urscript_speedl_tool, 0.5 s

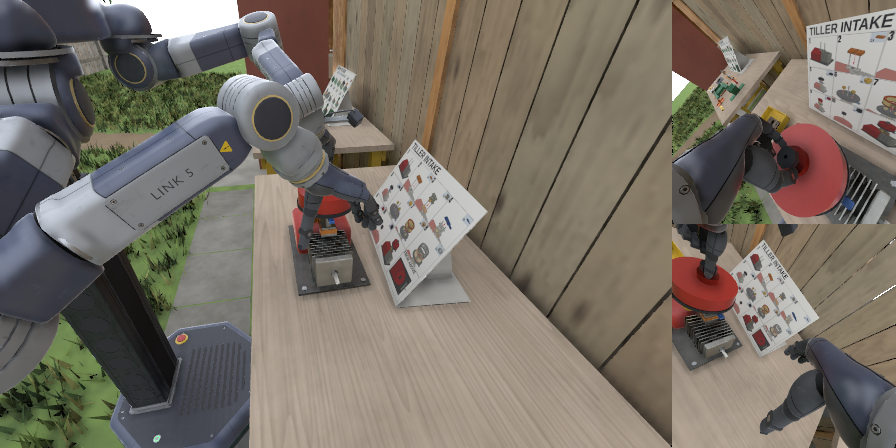R 1 286 406, 0 100 1, 80 0 60, 96, tips 15 -12 123, 21 106 124, 4 107 126, -13 107 122, -28 105 102. L -22 326 710, 1 100 0, -23 0 -97, 21, tips 15 -22 125, 15 -73 126, 6 -44 74, -9 -40 66, -21 -39 59. Base. Camera 606, 1 56 83, 100 -1 0

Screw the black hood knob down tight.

speedl(in_tool([0.001, 0.000, 0.000, 0.00, 0.00, 0.00]), a=5) # right
rq_move(0) # right
set_thumb([0.000, 0.000, 0.000]) # right
set_index([0.000, 0.000, 0.000]) # right
set_middle([0.000, 0.000, 0.000]) # right
set_ring([0.000, 0.000, 0.000]) # right
set_little([0.000, 0.000, 0.000]) # right
speedl(in_tool([-0.001, 0.000, -0.001, -0.01, 0.00, 1.10]), a=5) # left
rq_move(249) # left
set_thumb([0.000, -0.018, -0.005]) # left
set_index([0.003, 0.020, -0.005]) # left
set_middle([0.001, 0.001, -0.005]) # left
set_ring([0.000, 0.000, -0.006]) # left
set_little([0.002, 0.000, -0.006]) # left
set_base([0.000, 0.000, 0.000])
